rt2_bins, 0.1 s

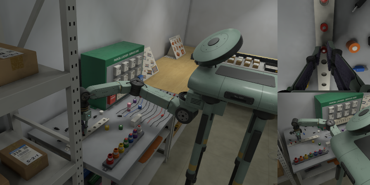R 751 314 49, 0 0 -100, 100 -1 0, 14. Base. Camera -9 1142 857, 40 -81 -43, -88 -48 8

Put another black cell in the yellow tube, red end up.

0 128 128 138 128 128 128 233 128 128 128
